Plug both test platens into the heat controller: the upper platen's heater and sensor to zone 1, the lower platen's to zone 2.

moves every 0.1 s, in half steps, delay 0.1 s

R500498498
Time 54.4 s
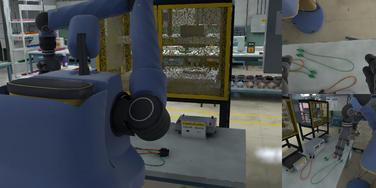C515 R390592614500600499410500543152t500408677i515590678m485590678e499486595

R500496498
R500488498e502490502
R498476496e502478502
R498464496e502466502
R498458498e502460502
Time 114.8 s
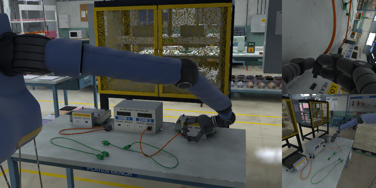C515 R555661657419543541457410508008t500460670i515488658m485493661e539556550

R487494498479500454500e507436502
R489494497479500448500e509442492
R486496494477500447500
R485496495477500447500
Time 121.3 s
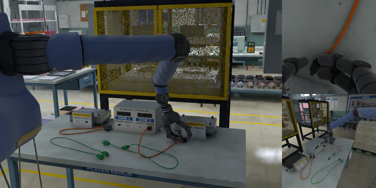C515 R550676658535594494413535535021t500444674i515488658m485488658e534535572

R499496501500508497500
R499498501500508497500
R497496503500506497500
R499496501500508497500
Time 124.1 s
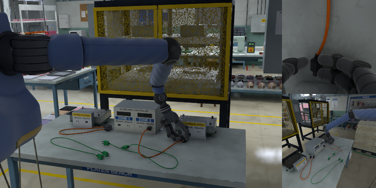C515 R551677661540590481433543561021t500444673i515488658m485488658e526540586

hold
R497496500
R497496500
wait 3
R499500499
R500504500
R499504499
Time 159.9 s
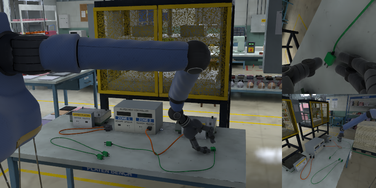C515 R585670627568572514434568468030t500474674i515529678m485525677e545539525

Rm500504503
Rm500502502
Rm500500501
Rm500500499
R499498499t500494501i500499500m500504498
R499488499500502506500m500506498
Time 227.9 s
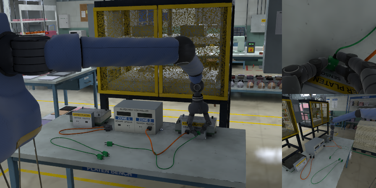C515 R579664661508600503400508506016t500487676i515526681m485525678e537538563

Ri500493500
Ri500493500
R497496503
R496496498
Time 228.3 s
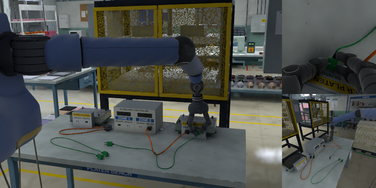C515 R579664662508600503401508506016t500486676i515524683m485525678e537538563

R497496497
R497496497500500500500
hold
R497496500
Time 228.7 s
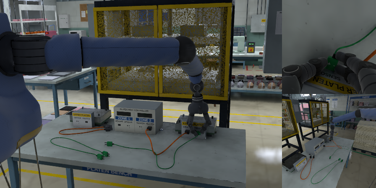C515 R579664662508600503401508506016t500486676i515524683m485524678e538537562

hold
hold
R497496497
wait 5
R499496496
hold
hold
R497496497t500488500i500501495m500499500
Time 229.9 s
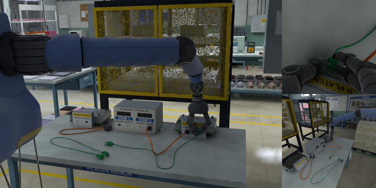C515 R579664662508600503401508506016t500486676i515524683m485524678e538537562

Rt500480500i500508495m500504501
R499496499t500479500i500507494m500505501
Rt500488500i500505497m500505500
Rt500499500i500501500
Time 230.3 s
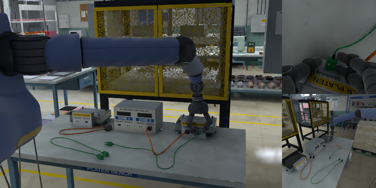C515 R579664661508600503401508506030t500473676i515526679m485526678e538537562

Rt500504500i500499501m500500499
Rt500505500m500499500
Rt500503500
hold
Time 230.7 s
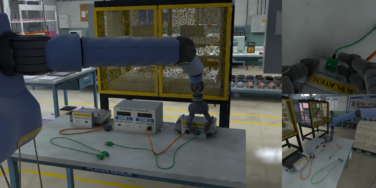C515 R579664661508600503401508506037t500469676i515529678m485529678e538538562

R497496500
R496496501
hold
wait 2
R495472491
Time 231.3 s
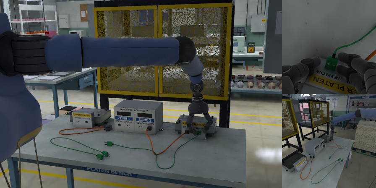C515 R579664662508600503401508506035t500470676i515528678m485528678e538538562

R491446481
R483420461
R470414445500504500500
R439426442499520501500e516470435
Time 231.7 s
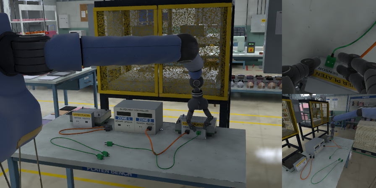C515 R578657659509600503401509506035t500470676i515528678m485528678e540533555

R405450446498536504500e512480445
R382474457498548504500
R372492464498556504500
R369500466500558506500
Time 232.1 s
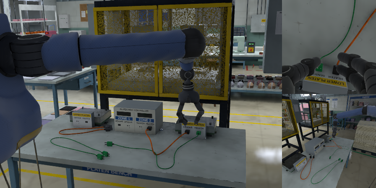C515 R564644648509600503403508523035t500470676i515528678m485528678e543529541

R368502468501558504500
R369500466501558504500
R368500465500558506500
R367500466500558506500
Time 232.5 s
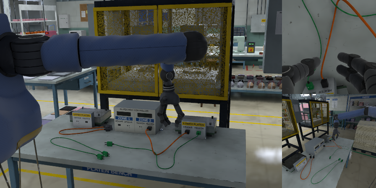C515 R534644641508600501424506564035t500470676i515528678m485528678e544531536

R367502466501556504500
R368502468501556504500
R368500468501558504500
R367502466501558504500
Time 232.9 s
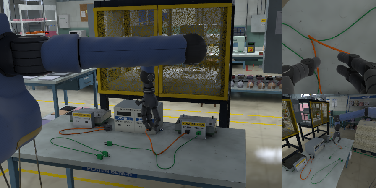C515 R508644634507600500456503590035t500470676i515528678m485528678e543534538

R367502466503558503500
R368500468503558503500
R369502466500558503500
R368508468500556503500
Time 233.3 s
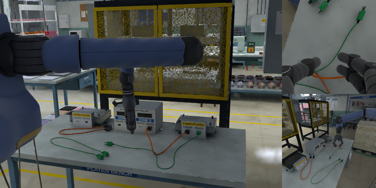C515 R481645627506600500496500600035t500470676i515528678m485528678e542537546

R372520469501550501500
R392544473501536501500
R419564478500522503500e472444587
R447566484e472414578
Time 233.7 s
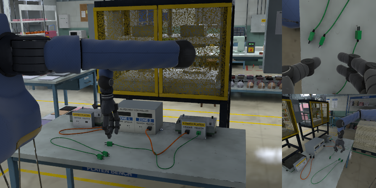C515 R458648622505600500528499596035t500470676i515528678m485528678e537542562

R465556489
R480534491500502500500
R493508496
hold
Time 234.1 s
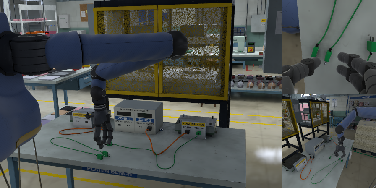C515 R448660619505600499535499594035t500470676i515528678m485528678e532533576

hold
hold
hold
R497498500
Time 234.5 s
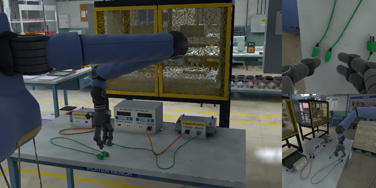C515 R448661619505600499535499594035t500470676i515528678m485528678e532533575

R499500501
hold
hold
hold
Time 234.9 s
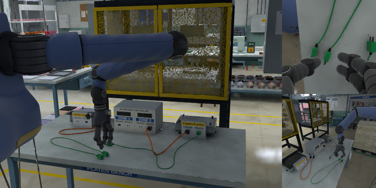C515 R449661619505600499535499594035t500470676i515528678m485528678e532533575

R491518505499492501500
R487538512499486501500
R492542515499488501500
R501530516
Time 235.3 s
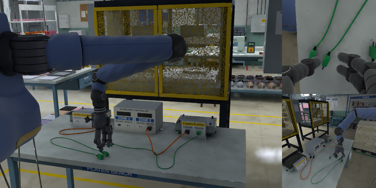C515 R447666621504600498529500596035t500470676i515528678m485528678e531536577

R511512517
R516498520e503492492
R518494525
R515494524
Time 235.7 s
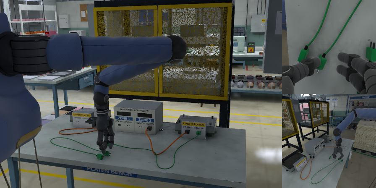C515 R450669624504600498528501596035t500470676i515528678m485528678e531538578

R508482514
R499472499
R489478480
R481490468
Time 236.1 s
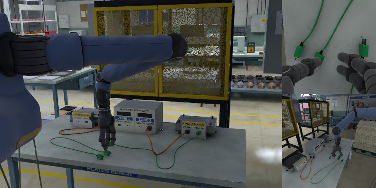C515 R452666627504600499528500596035t500470676i515528678m485528678e532535577

R485496476
hold
hold
hold
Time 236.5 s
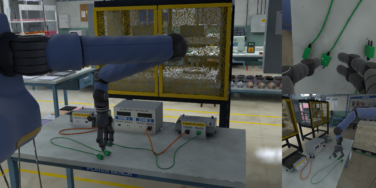C515 R450665623504600499528500596035t500470676i515528678m485528678e532536576

hold
hold
R497498497
R499498496
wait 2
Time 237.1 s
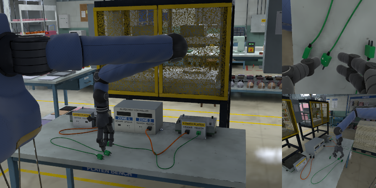C515 R450665623504600498528500596035t500470676i515528678m485528678e532536576

hold
Rt500494500i500487499m500496500
Ri500482494
Ri500482494m500497500
Ri500483493
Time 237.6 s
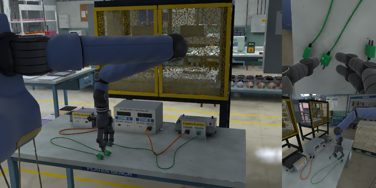C515 R450665623504600498528500596033t500466677i515519676m485526678e532536576

Rt500499500i500483492
Ri500484492
hold
hold
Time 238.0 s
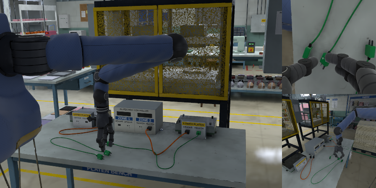C515 R450665623504600498528500596024t500464677i515498667m485525678e532536576

hold
R500502500501506501500i500499499
R503506500503510503500
R504508499504512504500
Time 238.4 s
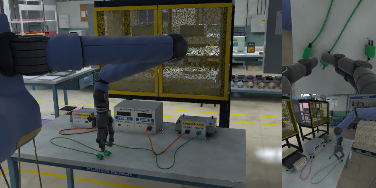C515 R450666623503600499529500596022t500464676i515493664m485525678e532536575

R501508499503510506500
R499510499501506504500
R497514500
R499514501
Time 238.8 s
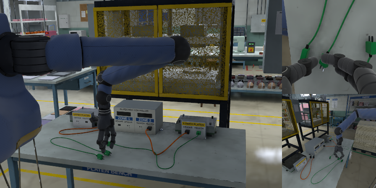C515 R451668623500600500536500593022t500464676i515493664m485525678e534538571

R500512503e499504499
R500510503
R500508503
hold
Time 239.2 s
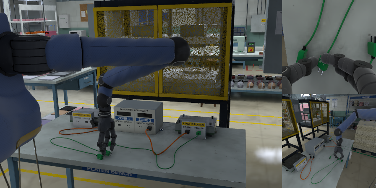C515 R451671624500600500536500593022t500464676i515493664m485525678e534539572

hold
hold
hold
hold
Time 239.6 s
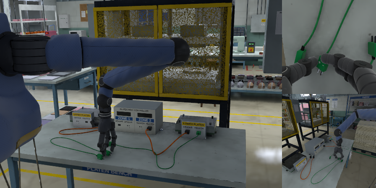C515 R451672624500600500536500593022t500464676i515493664m485525678e534540572

hold
R497500500496500493500
R497502503488500481500
R496502504486500480500
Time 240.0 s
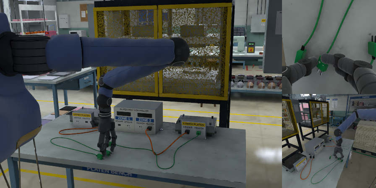C515 R452672624500600500536500593022t500464676i515493664m485525678e533540574

R496502504
R499502499
R502502496
R500502497501500499500
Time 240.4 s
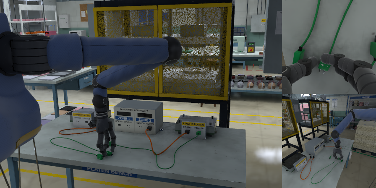C515 R452673625510599493536503593022t500464676i515493664m485525678e528540584

R497504500
R497498500500500500500
hold
R497498500
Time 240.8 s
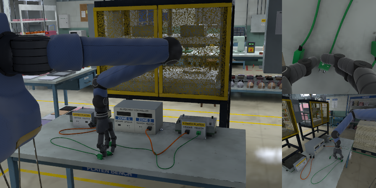C515 R452674624510599493536502593022t500464676i515493663m485525678e528540585

hold
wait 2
R496498498t500498500m500491501
Rt500511500m500483495
Rt500513501m500482493
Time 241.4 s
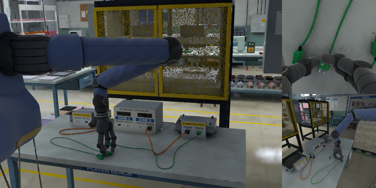C515 R452674624510599493536502593022t500464676i515493663m485523678e528540585

Rt500512502m500482493
Rt500507501m500484492
Rm500484492
Rm500484492
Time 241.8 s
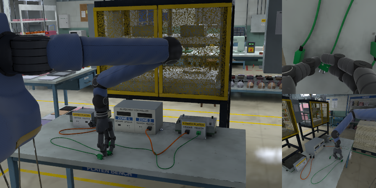C515 R452673624510599493536503593008t500471679i515493663m485510674e528540585

Rm500485492
hold
hold
R499482499t500508499
R499464501501498499500
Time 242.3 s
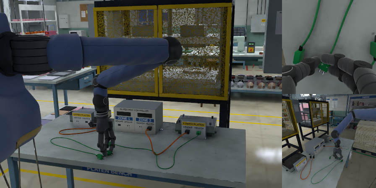C515 R452673625510599493536503593008t500470679i515493663m485509674e528540585

R491452514499488499500t500509498m500487493
R484454526497474500500e482452533
R476468536494462500500e469440551
R473482542493454501500e464456556
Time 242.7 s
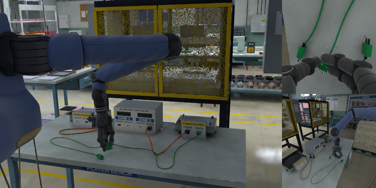C515 R451665627510599493527504596009t500469680i515493663m485508673e526533587

R472492543490450501500
R472490543490450501500
R471498539492450500500
R469494540492448500500
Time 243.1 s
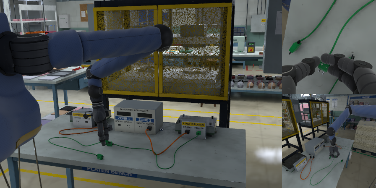C515 R445663636512599491493510599009t500469680i515493663m485508673e518527599

R469494543492448497500e454486557
R469494543492450497500
R469494543493450496500
R470496542493448496500
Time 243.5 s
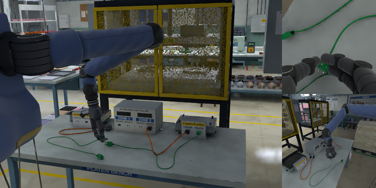C515 R440663645517598490457516589009t500469680i515493663m485508673e508524612

R470496542495448494500e438476556
R470496544495448494500e427452560
R470494550495448494500e432456553
R472492554496448496500e445474541
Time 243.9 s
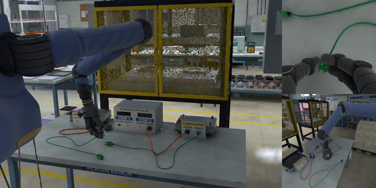C515 R435663654523597492431522569009t500469680i515493663m485508673e495519624

R471496557499448499500e457488530
R476496562501448499500e467496523
R477498566501448499500e480514516
R474496566500448500500
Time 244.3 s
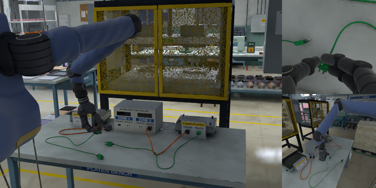C515 R429662667527596500409525534009t500469680i515493663m485508673e485514631

R465498571500448500500
R452496578503450500500
R434498576503458500500e448502532
R420498570501468499500e437504538
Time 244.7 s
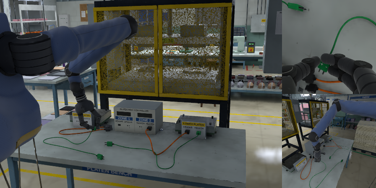C515 R422662683525596509403525498009t500469680i515493663m485508673e479515635

R412498564501478499500e428508540
R409500558501488501500e422512540
R412500553e427518536
R421502550503502500500e427522533
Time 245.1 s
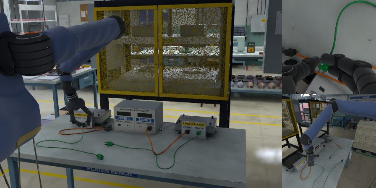C515 R405662697523596514405525481009t500469680i515493663m485508673e463516644

R432504548501508499500
R442502546501514499500
R452502542501518501500
R462504536501518501500
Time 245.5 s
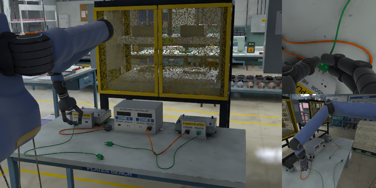C515 R391663708524596513404526486009t500469680i515493663m485508673e448520651

R478502521
R490498507501504499500
hold
hold
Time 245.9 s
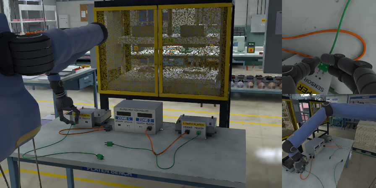C515 R386664713525596511403525494009t500469680i515493663m485508673e441524653

hold
R498498504499500499500
R498498507499502496500
R498500510497504494500
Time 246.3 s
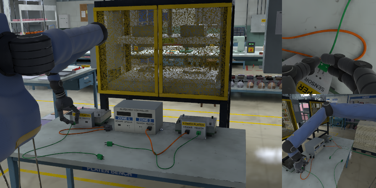C515 R386664713525596511404526495009t500469680i515493663m485508673e441524653

R497500508497504494500
R500498508497502494500
R503498509499502496500
R501498510
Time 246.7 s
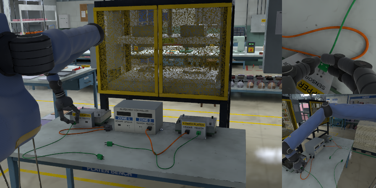C515 R386665715529595508404529496009t500469680i515493663m485508673e436525654

R501498510
R501498510
R501498510
R501498510
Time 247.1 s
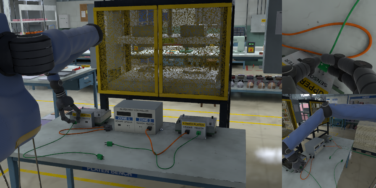C515 R387665718530595508405530497009t500469680i515493663m485508673e435525654

R501496510
R502496511
R504496513
R504498513
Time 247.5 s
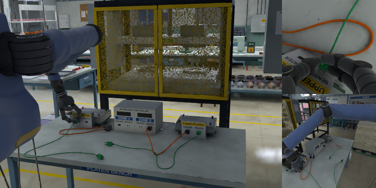C515 R387665720530595508405530497009t500469680i515493663m485508673e434526655

R504498513e489500502
R502498511
R504500513
hold
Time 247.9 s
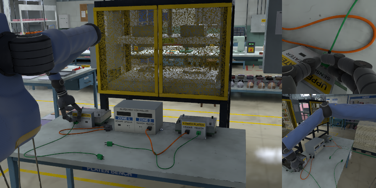C515 R388664722530595508405530497006t500471679i515493663m485507672e433525655

R503502506
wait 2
R504502507
R504502510
R505502514
